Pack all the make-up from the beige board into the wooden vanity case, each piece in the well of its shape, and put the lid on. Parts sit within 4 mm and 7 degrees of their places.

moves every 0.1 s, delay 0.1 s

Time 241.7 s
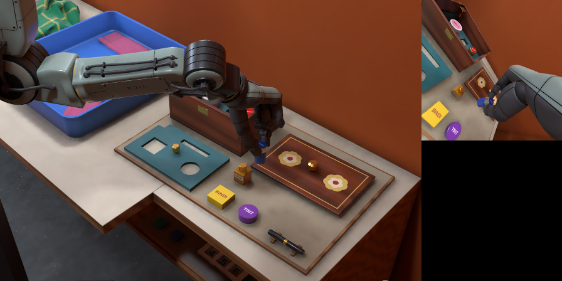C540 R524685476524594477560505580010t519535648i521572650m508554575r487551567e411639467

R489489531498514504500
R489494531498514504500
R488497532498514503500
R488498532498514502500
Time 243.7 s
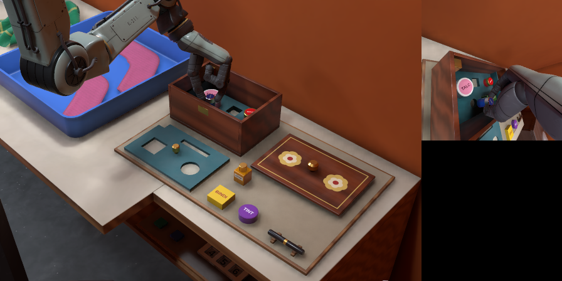C540 R499702533499594466600501501010t519535648i521572650m508554575r487551567e427640473

R500508500
hold
hold
hold
hold
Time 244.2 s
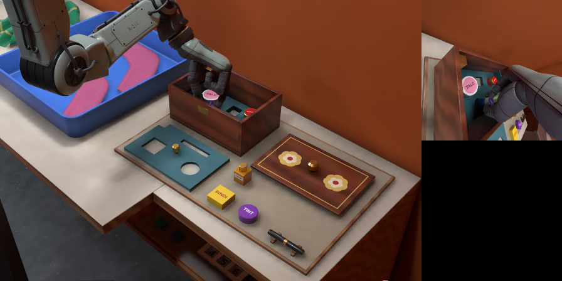C540 R499704533499594466600501501010t519535648i521572650m508554575r487551567e427640473

R500502500
R500504501501500499500
R500506501
R500508500
R500509500
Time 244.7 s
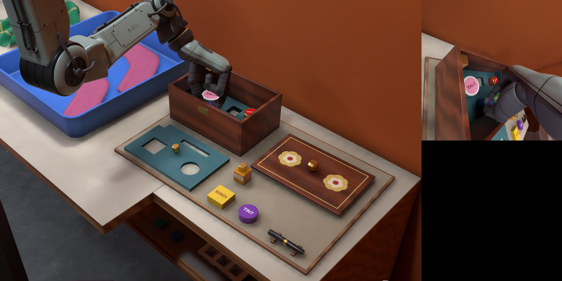C540 R499707533500594467600500501010t519535648i521572650m508554575r487551567e427640473

R500508500
hold
R500501500
hold
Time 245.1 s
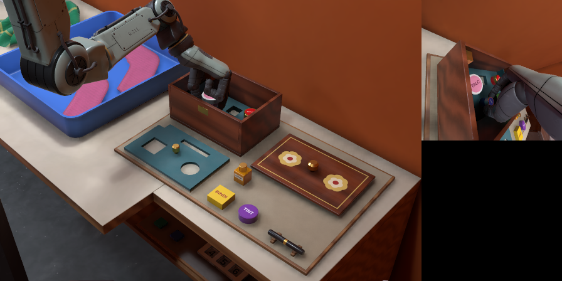C540 R499709533500594467600500501010t519535648i521572650m508554575r487551567e427640473

hold
Rt502508498i501493498
R500501500t500503500i500498500
Rt500499500i500501500
hold
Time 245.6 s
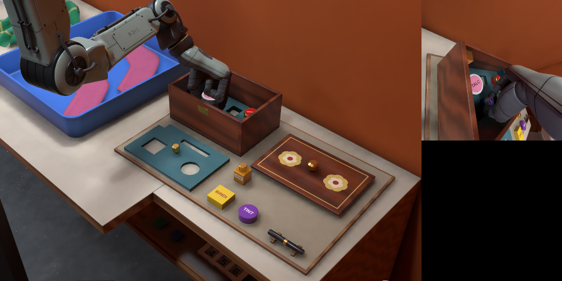C540 R499710533500594467600500501011t519534649i521574651m508554575r487551567e427640473

Rt500499500
Rt500499500i500501500
Rt500497500i499503500
Rt500497500i499504500
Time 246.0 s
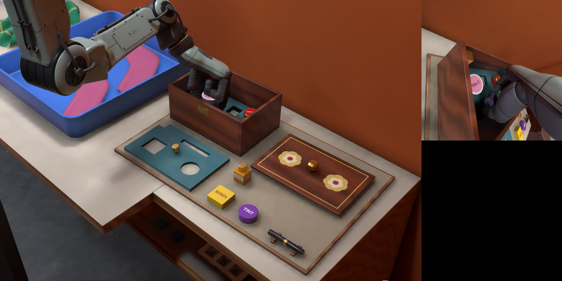C540 R499710533500594467600500501013t519532649i521575650m508554575r487551567e428640473

Ri499504500m500500502r500499503
R500498500t500501500i499503500m500496505r500498507
R500487500i500502500m500499506r500497508
R500473500t500502500m500499509r500498507
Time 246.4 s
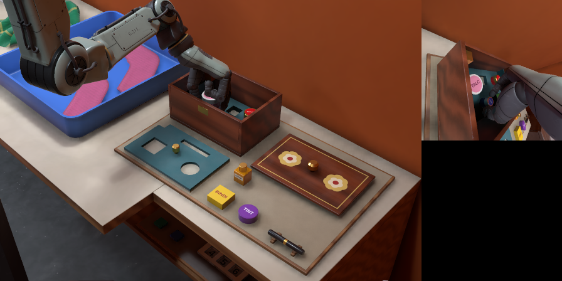C540 R499709533500594467600500501016t519531649i520580650m508552579r487550572e427640473

R500461500r500499505
R501455497500502500500m499500506
R504459489502507499500r500500502
R506468481504511497500m500500503
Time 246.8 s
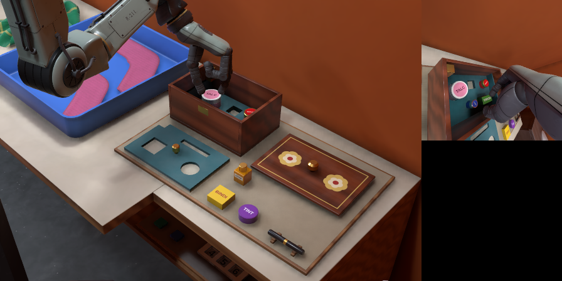C540 R500691532500595469600499498015t519532649i520580650m508552587r487548579e427640472

R508482475505514496500
R509494473506515496500m500501501
R509502472506516496500
R509505473506516496500
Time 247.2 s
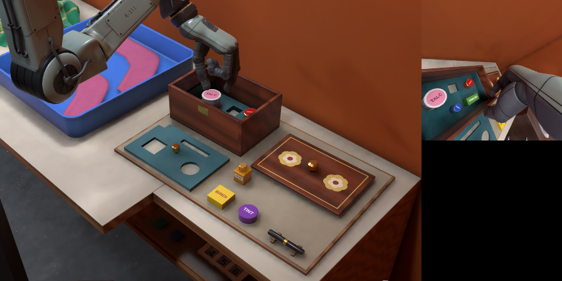C540 R504685520499598479596495474016t519532649i520580650m508552589r487548579e424640467

R509505474506516496500
R508506474506516496500
R508506473506515496500
R508506473506515495500
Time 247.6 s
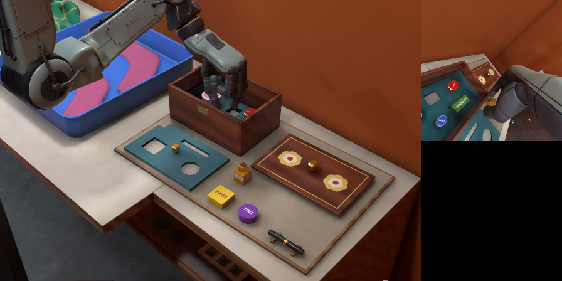C540 R507687510501599488588494453016t519532649i520580650m508553589r487548579e422640464

R508505473506516495500
R508505474506515496500
R508506474506515496500
R508506474506516495500
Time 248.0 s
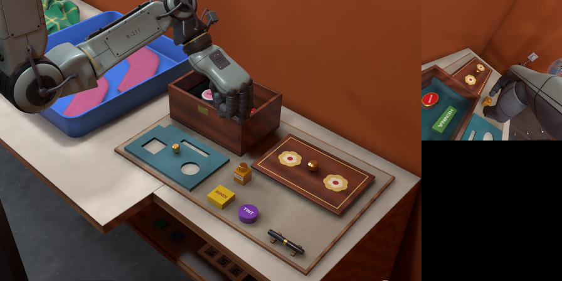C540 R511690497506600499572495431016t519532649i520580650m508553589r487548579e417640461

R508507474506516495500
R507509474506515496500
R507516476506514496500
R506522479505512496500
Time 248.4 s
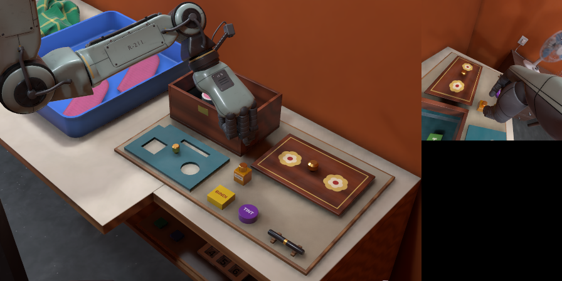C540 R515695486513599507554499416016t519532649i520580650m508553589r487548579e415640461

R504523487502508498500
R502520495500503499500
R501512499500501499500
hold
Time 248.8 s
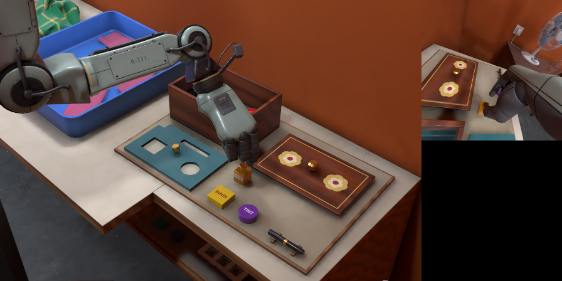C540 R516703483515599508547500412016t519532649i520580650m508553589r487548579e415640461

R499500500
hold
hold
hold
R500508500
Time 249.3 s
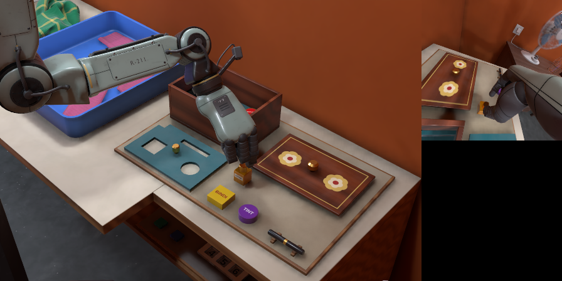C540 R516704483516598508547500412016t519532649i520580650m508553589r487548579e414640461

R500515500
R499516500
R499513501500499501500t500501500i500497500
R500508501t500505500i500494500
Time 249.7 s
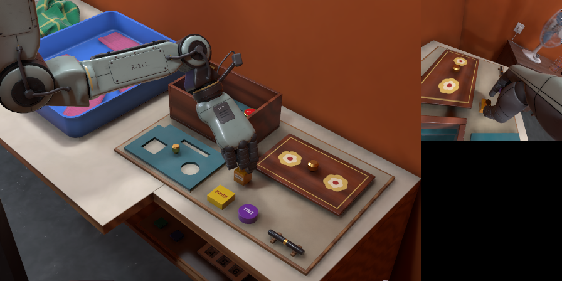C540 R516709483515598508547500412016t519532649i520580650m508553589r487548579e415640461

R500504500500500500500i500494500
Rt500504500i501493500
Rt500504500i501493500
Rt500504500i501493500
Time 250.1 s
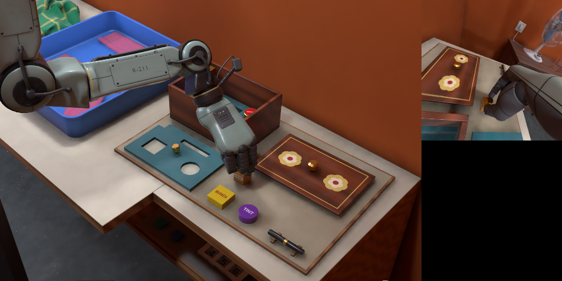C540 R516711483515599508547500412008t519537649i521574651m508553589r487548579e415640462

Rt500501500i500497499
R500501500t501504499i501493498m500500499r500500499
R500500500t501508497i502490496m500500496r500500497
R500491500t501510497i502489496r500500496
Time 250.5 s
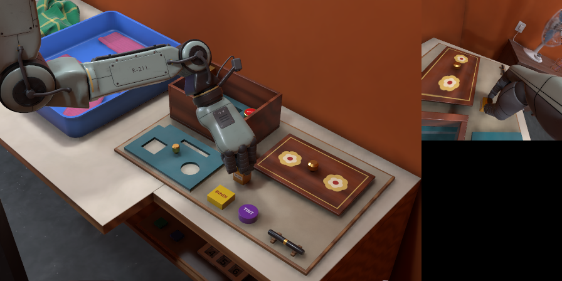C540 R516711483515599508548500412006t520537649i521571651m508553589r487548579e415640462

R500482500m500500496r500500496
R500480500t500511498i501489497m500500496r500500497
R500483500m500500496r500500497
R500490500m500500496r500501497
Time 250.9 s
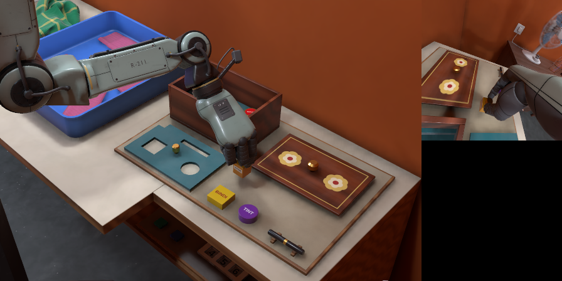C540 R516705483515599508548500412005t520538648i521571650m508553584r487548574e414640461

hold
Rt501510497i502488496m500500496r500501497
hold
Rm500500497r500501497
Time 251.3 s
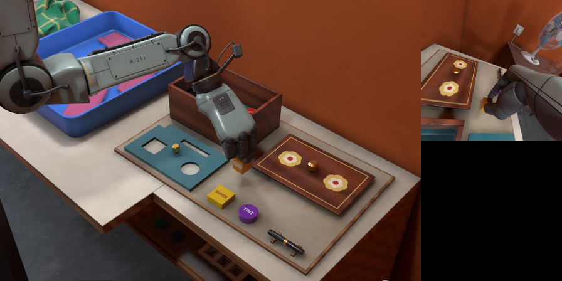C540 R516702483515599508548500412004t520539649i521571651m508553580r487549571e414640461

hold
R500497500t500510497m500501498r500502498
R500487501
R500474502
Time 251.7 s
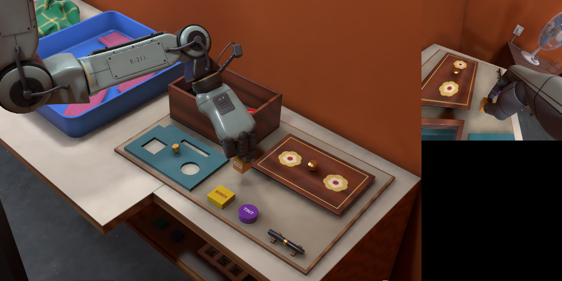C540 R516701483515599508547500412005t520538649i521570651m508554576r487551568e414640461

R500463509
R499459518
R499466530500499500500
R499477541500498500500
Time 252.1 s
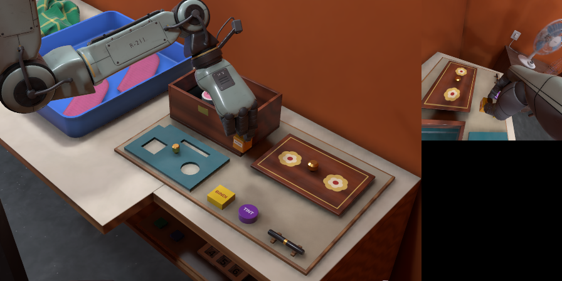C540 R516685488515598508548500412005t520538649i521570651m508554576r487552567e418640462

R498489548
R498498551500499499500
R498504551500498499500
R498507551
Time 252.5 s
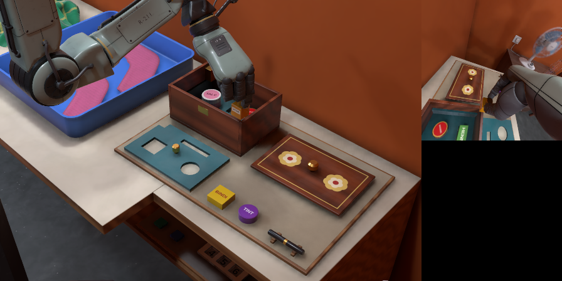C540 R515681506517598508549499413005t520538649i521570651m508554576r487552567e425640468

R498510550
R498512548501498500500
R498517541
R498523534500499500500
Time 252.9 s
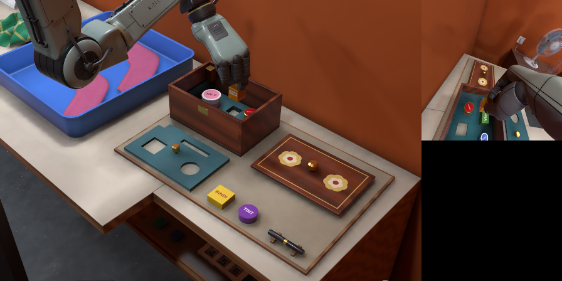C540 R514685528517598508551498414005t520538649i521570651m508554576r487552567e434639480

R499529524500499500500
R499531515
R499528507
R499522502
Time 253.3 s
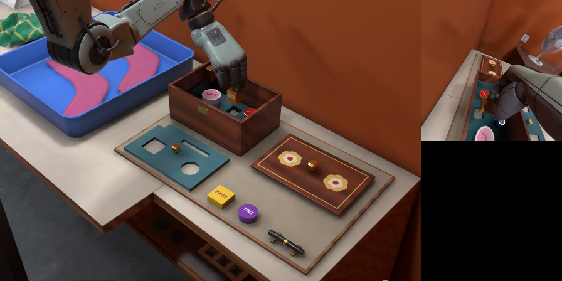C540 R514698540517598507552497414005t520538649i521570651m508554576r487552567e437637488

R500512500
hold
hold
hold
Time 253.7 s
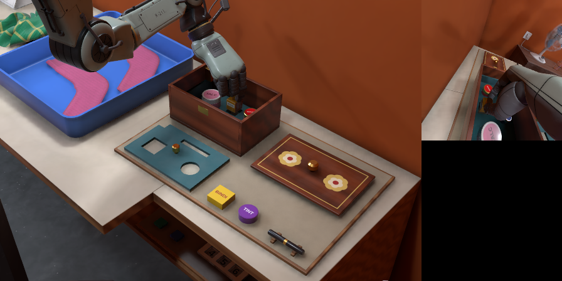C540 R514704540517598508552498415005t520538649i521570651m508554576r487552567e438637488

hold
R500502500500499500500
R499504500
R499506500500499500500
R500508500
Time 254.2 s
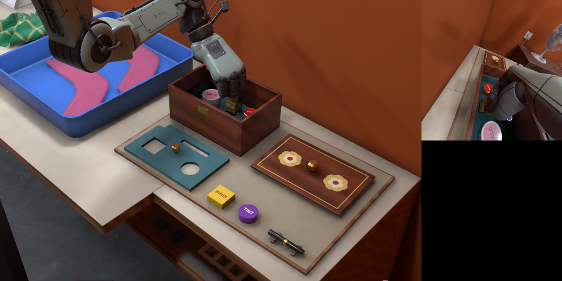C540 R513705540517598508553498415005t520538649i521570651m508554576r487552567e438637488

R500508500
R500507500
R500505500
hold
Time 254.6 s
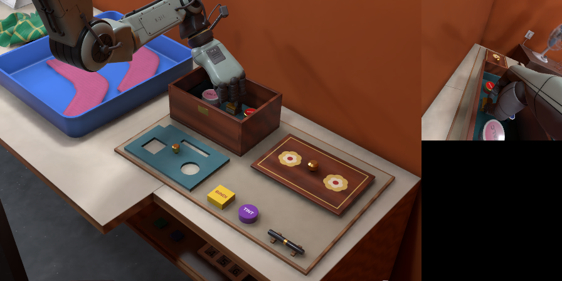C540 R513708540517598508553498415005t520538649i521570651m508554576r487552567e438637489

hold
R500499500
Rt500508498i501492498
R500500500t500503499i500497499
R500501500t500499500i500501500
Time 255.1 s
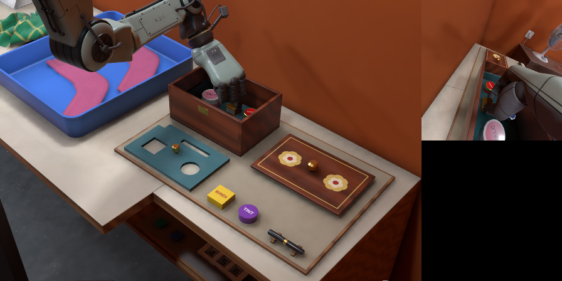C540 R513709540517598508553498415006t520538649i521571651m508554576r487552567e438637489

hold
Rt500499500i500501500
Rt500499500
Rt500497500i499503500
Rt500496500i499506499m500498503r500499503
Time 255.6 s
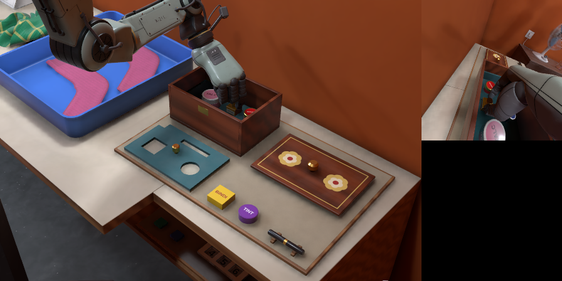C540 R513709541517598508553498415009t519535649i521573651m508554576r487552567e438637489

Rt500497500m500499504r500499506
Rt500499500i500503500m500499509r500499506
R500498500t500502500m500500506r500499507
R500485500m500500503r500499506
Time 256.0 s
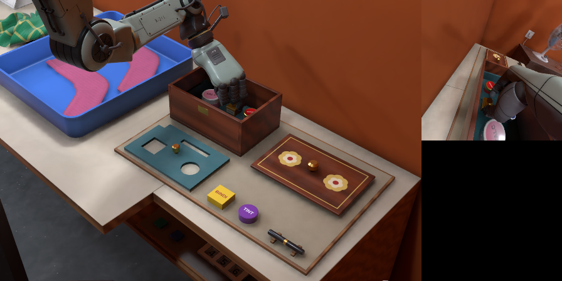C540 R513708541517598508553498415013t519533649i521578651m508552584r487550574e438637489

R500471499t500499500i499501500m500500503r500498505
R502461493t500495500i499505499
R503458485499499501500t500492500i499508499
R506464474498498503500t500490500i499510500m500500503
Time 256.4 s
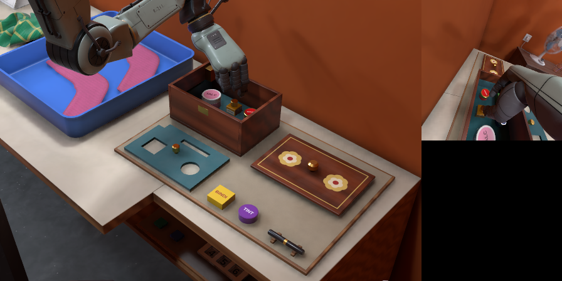C540 R514693538516598508554498416019t519529649i520583650m508552586r487548579e436638485

R509474464497497503500t500489500i499511500
R510487457497497503500t500489500i500511500m500500502
R511497453497497504500t500489500i500511500
R511504452497497504500t500489500i500511500
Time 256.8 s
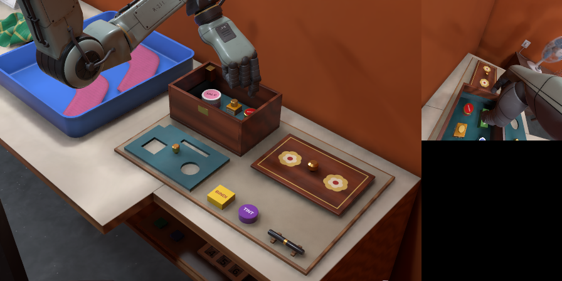C540 R517686522511599506557498418037t519518649i519595650m508552589r487548579e434639478

R511507452496497503500t500489500i500510500
R511509452496496503500t500489500i500510500
R511509452496496503500t500490500i500509500
R511509452497497503500
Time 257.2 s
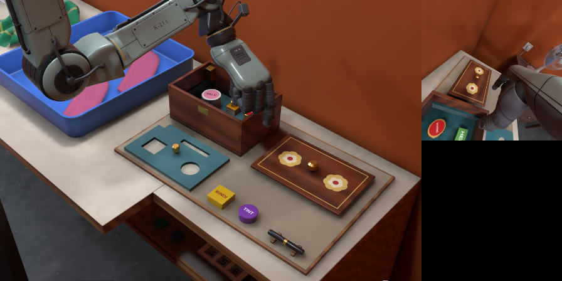C540 R522689501505600502562498422058t519504649i519609650m508552589r487548579e429640470

R511509451497497503500
R511509451496496503500
R511509452496496503500
R511509453496497503500
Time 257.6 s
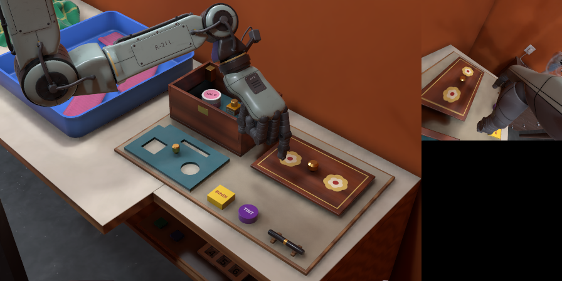C540 R527693479499600498567499426065t519499649i519613650m508552589r487548579e425640467

R511509452496497503500
R511509452496496503500
R511509452496496503500
R511510453496497503500
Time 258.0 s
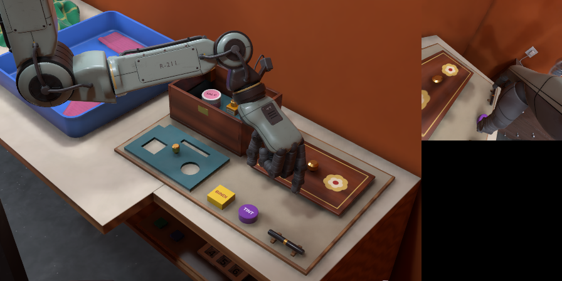C540 R531696458493600493571500430065t519499649i519613650m508552589r487548579e425640466

R511513455497497503500
R509518461497497502500
R507522468497498501500
R504524481498499501500
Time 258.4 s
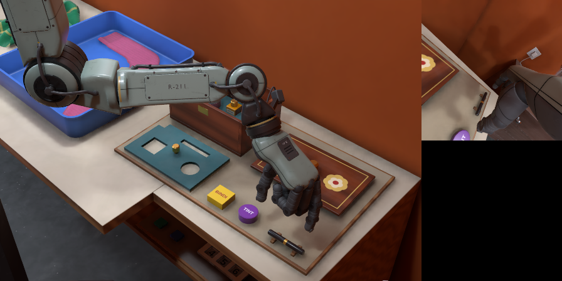C540 R535703439489599489574501433065t519499649i519613650m508552589r487548579e430640466

R502522492
R501513498
hold
hold
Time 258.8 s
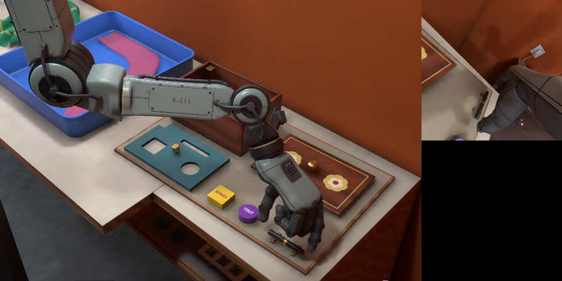C540 R536710435488599488575500433065t519499649i519613650m508552589r487548579e433640466

hold
hold
R500507501
R500514501
R500515500499499500500
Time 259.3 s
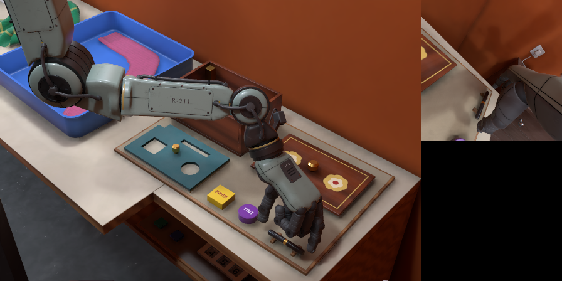C540 R536713435488599487575500433065t519499649i519613650m508552589r487548579e433640466

R500512500t500501500i500499500
R500507501t500504500i500496500
R500504501i500496500
Rt500504500i500496500
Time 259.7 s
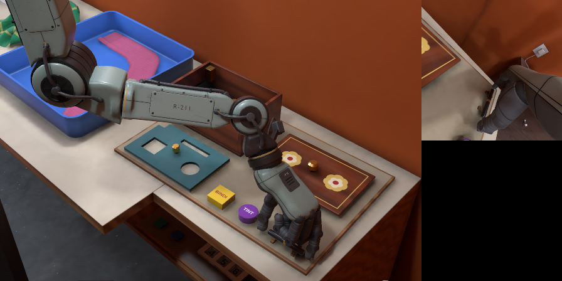C540 R536717435488598486575500434063t519500649i519611650m508552589r487548579e434640466

Rt500504500i500495500
Rt500504500
Rt500504500i500495500
Rt500501500i500498500
Rt500505500i500494500m500500498r500501498
Rt501507500i501493500m500500496r500500496
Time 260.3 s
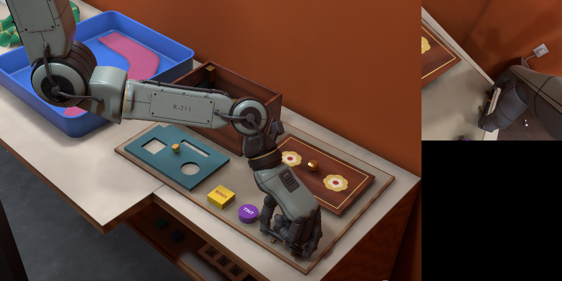C540 R536717435489598486575500434055t519505649i519605650m508552589r487548579e434640466

hold
Rt500509500i501491500m500500496r500500497
R500498500m500500496r500500497
R500490500m500500496r500500497
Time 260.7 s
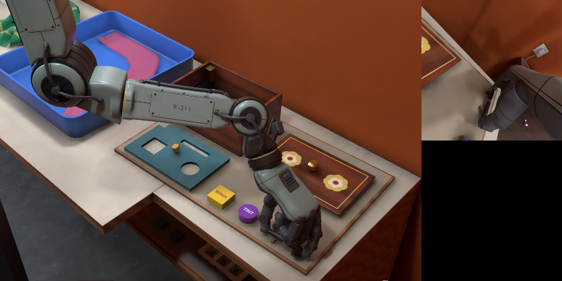C540 R536717435489598486575500434054t519506649i520604650m508552583r487548574e434640466

R500482500m500500496r500501497
R500480500m500500496r500501497
R500483500
R500491500m500501497r500501497
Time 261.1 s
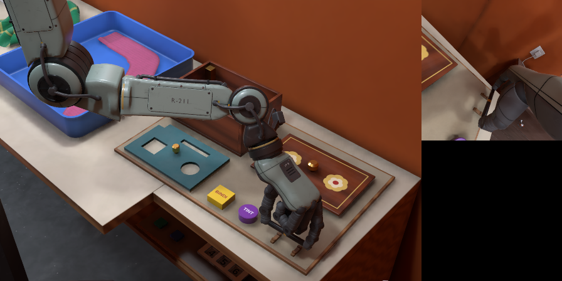C540 R536710435489598486575499434054t519506649i520604650m508553579r487549571e432640466

R501497500
hold
Rm500501499r499502499
hold
hold
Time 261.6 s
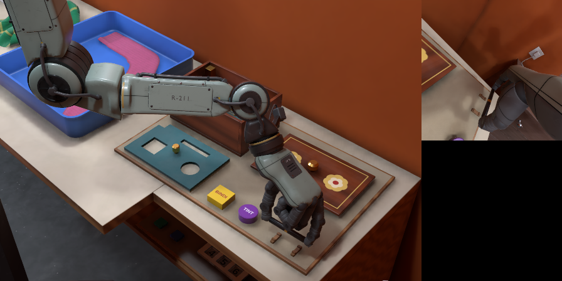C540 R536708435489598486575500434054t519506649i520604650m508554576r486551568e432640466

R494495508
R488490518
R481493530
R474499540
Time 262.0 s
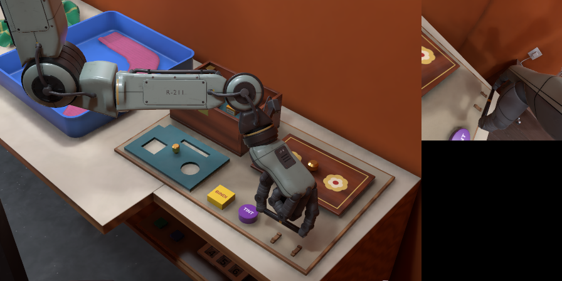C540 R533706441489598486575499434054t519506649i520604650m508554576r486552568e429640466

R472501543
R472502543
R472502543
R472503543
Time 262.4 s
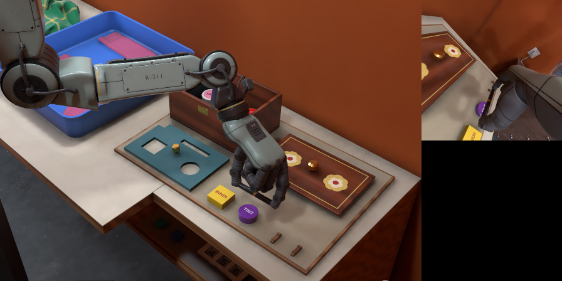C540 R519706462489598486575498434054t519506649i520604650m508554576r486552568e417640464

R472502543
R472502544
R472502544501501501500
R473502544
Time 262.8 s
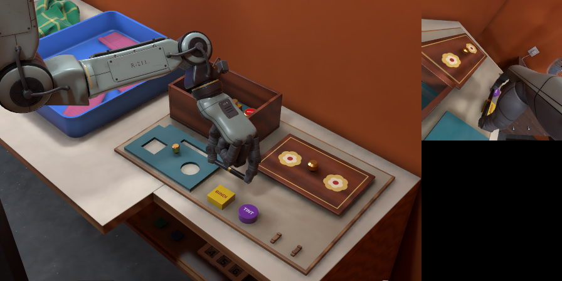C540 R508707479490598485575498434054t519506649i520604650m508554576r486552568e415640461

R473502544
R472503544501500501500
R473505542
R476507538
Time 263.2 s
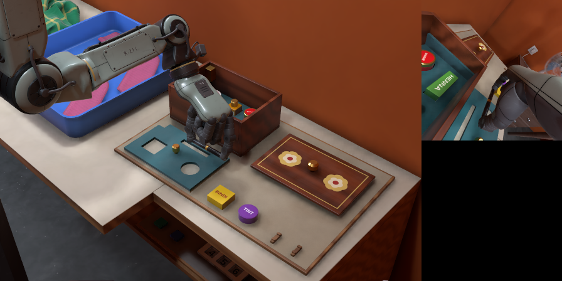C540 R496708498490598485575498434054t519506649i520604650m508554576r486552568e418640460

R484512526
R493516512
R498511504
R500504501
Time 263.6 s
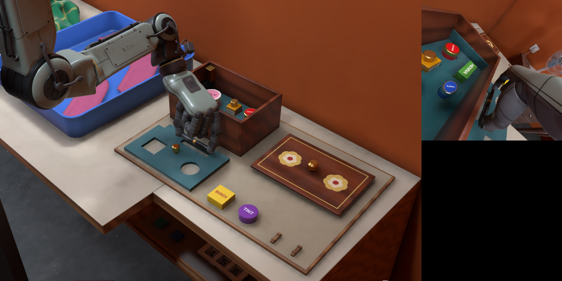C540 R490713508489598486575498433055t519506649i520604650m508554576r486552568e422640463

Rt502509500i500492500
hold
hold
R499502501501500500500
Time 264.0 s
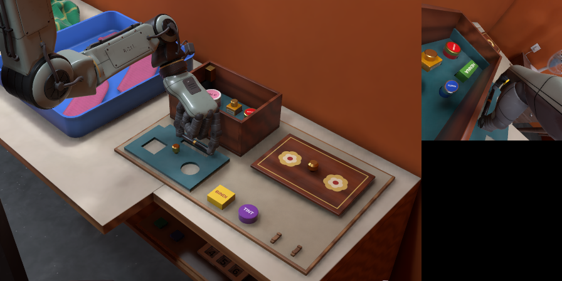C540 R490713508489598486575499434054t521506649i519604650m508554576r486552568e422640464

R499504501t499508500
R499504500
R500502500
hold
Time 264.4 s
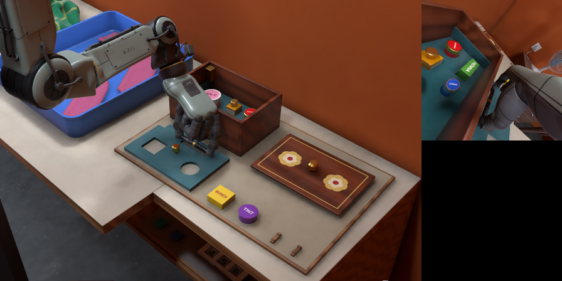C540 R490715508489599487575500434055t520506648i519604650m508554576r486552568e422640464

hold
R500501500t500506500i500494500
Rt500502500i500498500
Rt500499500i500501500
hold
Rt500499500i500501500
Rt500499500i500501500
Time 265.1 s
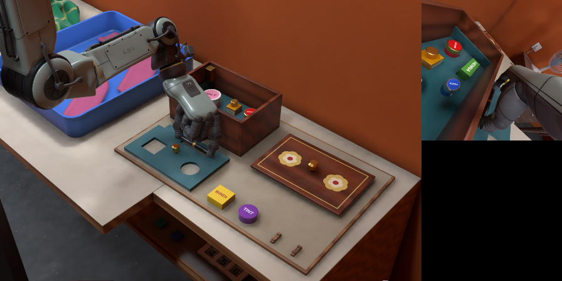C540 R490715508489599487575500434057t520504648i519606650m508554576r486552568e422640464

Rt500497500i500503500
Rt500496500i500504500
Rt500498500m500499505r500498504
Rm500499507r500499506
